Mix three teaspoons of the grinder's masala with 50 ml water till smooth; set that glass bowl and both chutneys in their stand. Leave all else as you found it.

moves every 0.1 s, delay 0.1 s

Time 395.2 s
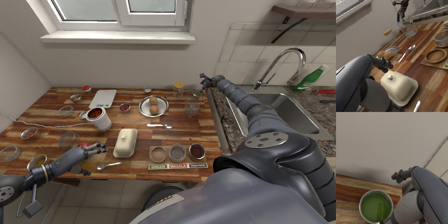C550 R565640428472594520528488595096t515488623i523606624m507606625r490540566l479539559e592588317 L423623285530593521451534420095t515508624i524398625m506398625r490460566l479461560e388602180 E472550

hold
hold
hold
hold
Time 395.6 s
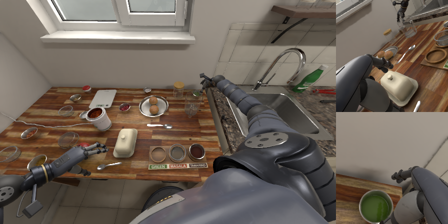C550 R565640428472594520528488595096t515488623i523606624m507606625r490540566l479539559e592588317 L423623285530593521451534420095t515508624i524398625m506398625r490460566l479461560e388602180 E472550

hold
hold
hold
hold
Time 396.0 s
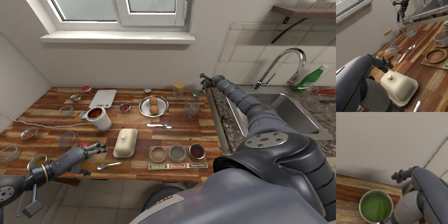C550 R565640428472594520528488595096t515488623i523606624m507606625r490540566l479539559e592588317 L423623285530593521451534420095t515508624i524398625m506398625r490460566l479461560e388602180 E472550

hold
hold
hold
hold
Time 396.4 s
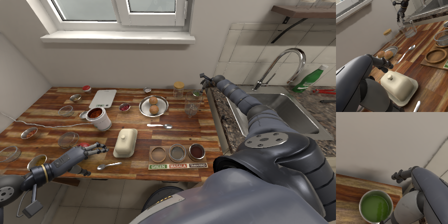C550 R565640428472594520528488595096t515488623i523606624m507606625r490540566l479539559e592588317 L423623285530593521451534420095t515508624i524398625m506398625r490460566l479461560e388602180 E472550

hold
hold
hold
hold
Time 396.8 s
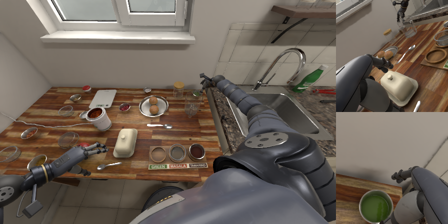C550 R565640428472594520528488595096t515488623i523606624m507606625r490540566l479539559e592588317 L423623285530593521451534420095t515508624i524398625m506398625r490460566l479461560e388602180 E472550

hold
hold
hold
hold
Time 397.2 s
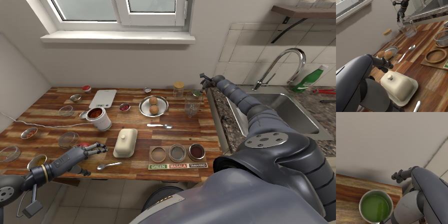C550 R565640428472594520528488595096t515488623i523606624m507606625r490540566l479539559e592588317 L423623285530593521451534420095t515508624i524398625m506398625r490460566l479461560e388602180 E472550

hold
hold
hold
hold
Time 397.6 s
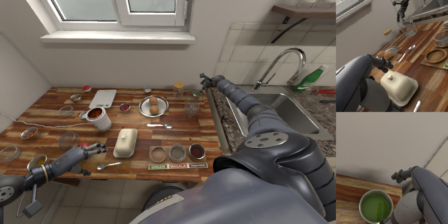C550 R565640428472594520528488595096t515488623i523606624m507606625r490540566l479539559e592588317 L423623285530593521451534420095t515508624i524398625m506398625r490460566l479461560e388602180 E472550

hold
hold
hold
hold
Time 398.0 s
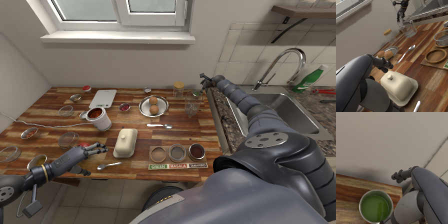C550 R565640428472594520528488595096t515488623i523606624m507606625r490540566l479539559e592588317 L423623285530593521451534420095t515508624i524398625m506398625r490460566l479461560e388602180 E472550

hold
hold
hold
hold
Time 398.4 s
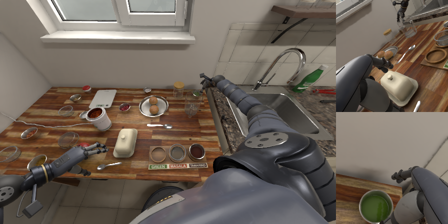C550 R565640428472594520528488595096t515488623i523606624m507606625r490540566l479539559e592588317 L423623285530593521451534420095t515508624i524398625m506398625r490460566l479461560e388602180 E472550

hold
hold
hold
hold
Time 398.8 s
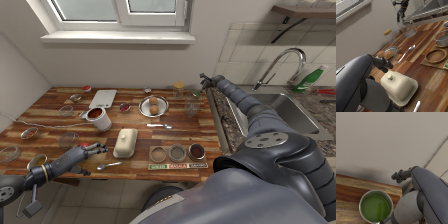C550 R565640428472594520528488595096t515488623i523606624m507606625r490540566l479539559e592588317 L423623285530593521451534420095t515508624i524398625m506398625r490460566l479461560e388602180 E472550

hold
hold
hold
hold
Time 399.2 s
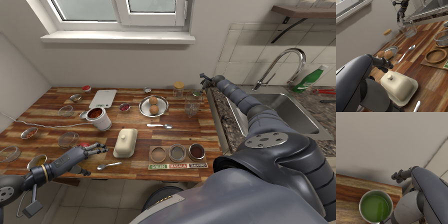C550 R565640428472594520528488595096t515488623i523606624m507606625r490540566l479539559e592588317 L423623285530593521451534420095t515508624i524398625m506398625r490460566l479461560e388602180 E472550

hold
hold
hold
hold
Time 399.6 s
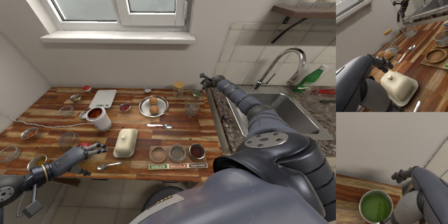C550 R565640428472594520528488595096t515488623i523606624m507606625r490540566l479539559e592588317 L423623285530593521451534420095t515508624i524398625m506398625r490460566l479461560e388602180 E472550

hold
hold
hold
hold
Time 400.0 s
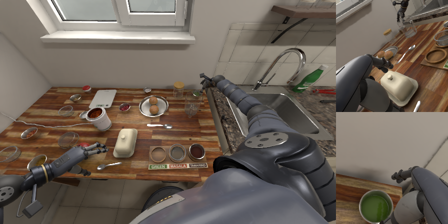C550 R565640428472594520528488595096t515488623i523606624m507606625r490540566l479539559e592588317 L423623285530593521451534420095t515508624i524398625m506398625r490460566l479461560e388602180 E472550

hold
hold
R499507500
R497514500
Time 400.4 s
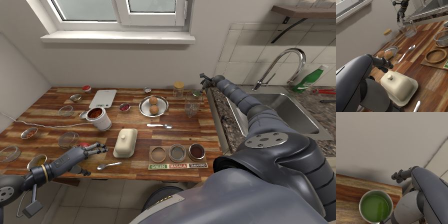C550 R565640428472594520528488595096t515488623i523606624m507606625r490540566l479539559e592588317 L423623285530593521451534420095t515508624i524398625m506398625r490460566l479461560e388602180 E472550

R494521501
R493525503
R492525504
R493522505
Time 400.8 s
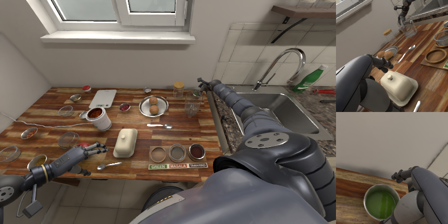C550 R563649428472594520528488595096t515488623i523606624m507606625r490540566l479539559e588592318 L423623285530593521451534420095t515508624i524398625m506398625r490460566l479461560e388602180 E472550

R495516504
R496511502
R498506501
hold
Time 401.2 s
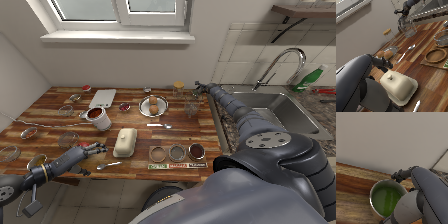C550 R560656430472594520528488595096t515488623i523606624m507606625r490540566l479539559e582595320 L423623285530593521451534420095t515508624i524398625m506398625r490460566l479461560e388602180 E472550

hold
hold
hold
hold
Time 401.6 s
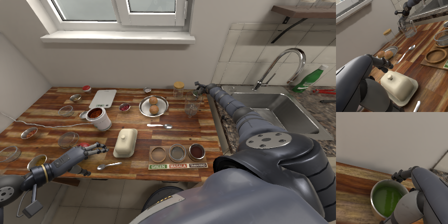C550 R560657430472594520528488595096t515488623i523606624m507606625r490540566l479539559e581595320 L423623285530593521451534420095t515508624i524398625m506398625r490460566l479461560e388602180 E472550

hold
hold
hold
hold
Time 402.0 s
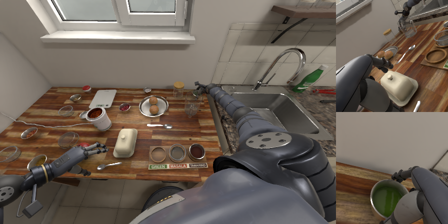C550 R560657430472594520528488595096t515488623i523606624m507606625r490540566l479539559e581595320 L423623285530593521451534420095t515508624i524398625m506398625r490460566l479461560e388602180 E472550

hold
hold
hold
hold
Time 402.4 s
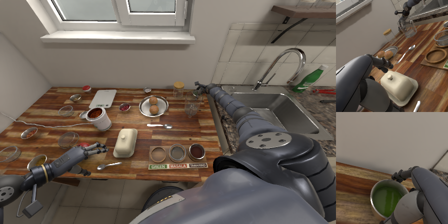C550 R560657430472594520528488595096t515488623i523606624m507606625r490540566l479539559e581595320 L423623285530593521451534420095t515508624i524398625m506398625r490460566l479461560e388602180 E472550

hold
hold
hold
hold
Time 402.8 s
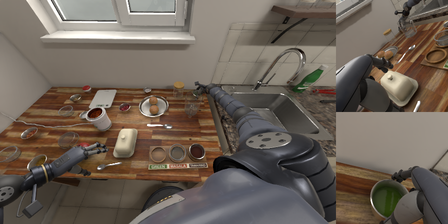C550 R560657430472594520528488595096t515488623i523606624m507606625r490540566l479539559e581595320 L423623285530593521451534420095t515508624i524398625m506398625r490460566l479461560e388602180 E472550

hold
hold
hold
hold
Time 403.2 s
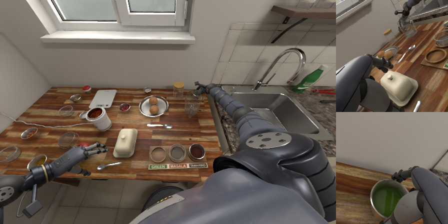C550 R560657430472594520528488595096t515488623i523606624m507606625r490540566l479539559e581595320 L423623285530593521451534420095t515508624i524398625m506398625r490460566l479461560e388602180 E472550

hold
hold
hold
hold
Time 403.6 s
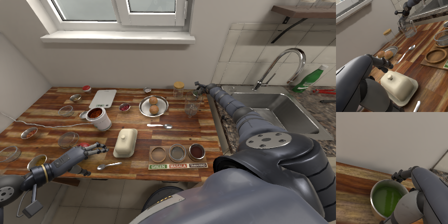C550 R560657430472594520528488595096t515488623i523606624m507606625r490540566l479539559e581595320 L423623285530593521451534420095t515508624i524398625m506398625r490460566l479461560e388602180 E472550

hold
hold
hold
hold
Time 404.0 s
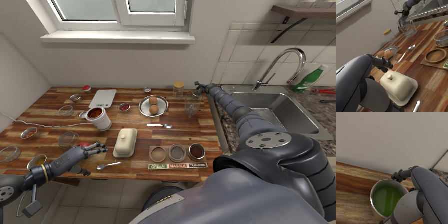C550 R560657430472594520528488595096t515488623i523606624m507606625r490540566l479539559e581595320 L423623285530593521451534420095t515508624i524398625m506398625r490460566l479461560e388602180 E472550

hold
hold
hold
hold
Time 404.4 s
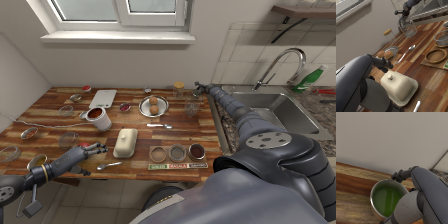C550 R560657430472594520528488595096t515488623i523606624m507606625r490540566l479539559e581595320 L423623285530593521451534420095t515508624i524398625m506398625r490460566l479461560e388602180 E472550

hold
hold
hold
hold
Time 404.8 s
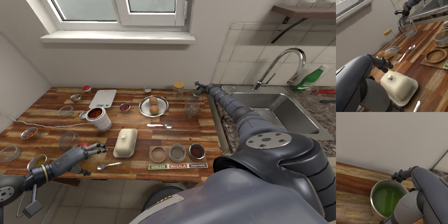C550 R560657430472594520528488595096t515488623i523606624m507606625r490540566l479539559e581595320 L423623285530593521451534420095t515508624i524398625m506398625r490460566l479461560e388602180 E472550

hold
Rt500504501i500495501m500497500
Rt500513501i500487501m500489500
Rt500514501i500486500m500487500
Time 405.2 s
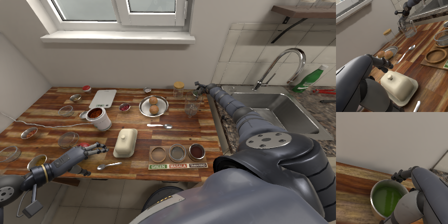C550 R560657430472594520528488595096t515488623i523604625m507606625r490540566l479539559e581595320 L423623285530593521451534420095t515508624i524398625m506398625r490460566l479461560e388602180 E472550

Rt500512501i500489500m500488500
Rt500498501i500501500m500488500
Rt500503501i500495501m500498500r500500499
Rt500508501i500494501m500497500r500500497l500500498
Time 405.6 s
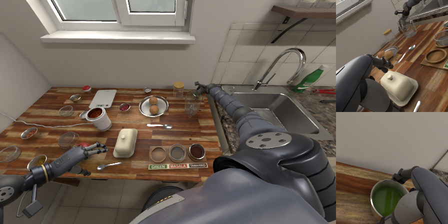C550 R560657430472594520528488595080t515497625i524595625m506590625r490540566l479539559e581595320 L423623285530593521451534420095t515508624i524398625m506398625r490460566l479461560e388602180 E472550

Rt500519503i499489501m500496500l501500497
Rt500520501i499489500m500491499r500500497
R500495500t501516500i499489500r500500497l501501497
R500488500i499488500m500490499r500500497e507493500
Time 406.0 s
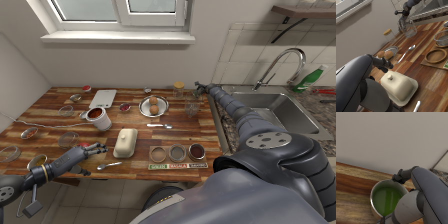C550 R560657430472594520528488595073t515503626i524591625m506591625r490540563l479539556e581595320 L423623285530593521451534420095t515508624i524398625m506398625r490460566l479461560e388602180 E472550

R501477500r500500497l500500498
R501467500r500500497l500500498
R500459499
R499454500t501516501m500493500r500501497l500501498
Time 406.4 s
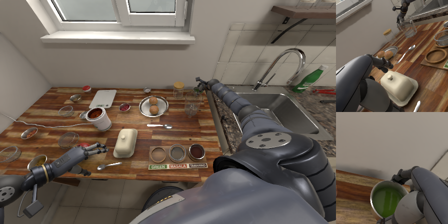C550 R561646430472594520528488595072t515502625i523589625m506589625r490540559l479540554e585592320 L423623285530593521451534420095t515508624i524398625m506398625r490460566l479461560e388602180 E472550

R498453497500499500500
R496453493500496501500
R491454484500491501500i500491500r499501499l500501499
R486457476500487500500
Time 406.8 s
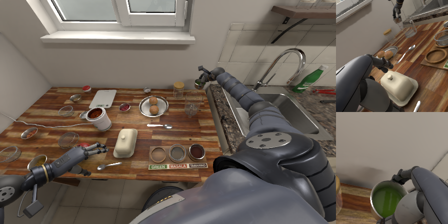C550 R559626428471594519525488596072t515502625i523589625m506589625r490541557l478541552e593585319 L423623285530593521451534420095t515508624i524398625m506398625r490460566l479461560e388602179 E472550

R482462470499484500500
R480468467499481500500r500502499e524475488
R479475466500480500500
R479481465500480501500
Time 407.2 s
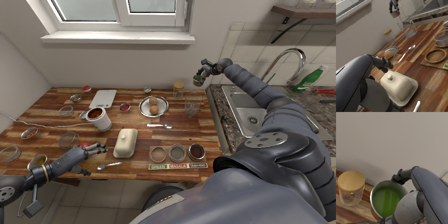C550 R551611415468594511500488599072t515502625i524589625m506589625r490542556l478542551e603576314 L423623285530593521451534420095t515508624i524398625m506398625r490460566l479461560e388602180 E472550

R479487465499481501500
R479492466500481501500
R479495466500480500500
R479495465500480500500
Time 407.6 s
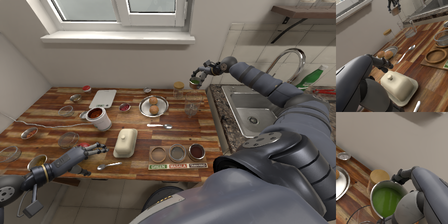C550 R543606401466594503476488596072t515502625i524589625m507589625r490543556l478542551e610567309 L423623285530593521451534420095t515508624i524398625m506398625r490460566l479461560e388602180 E472550

R478495466500481501500
R478496466499481501500
R479495466499480500500
R479495466500480500500
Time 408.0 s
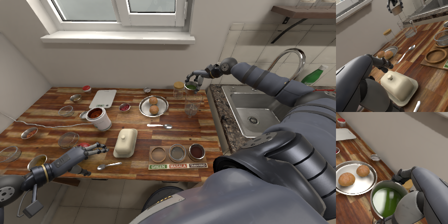C550 R534604386466594493449488585072t515502625i524589625m507589625r490543556l478542551e613562307 L423623285530593521451534420095t515508624i524398625m506398625r490460566l479461560e388602180 E472550

R479496466500481500500
R478496466500481501500
R478495465499481501500
R478496465499481500500
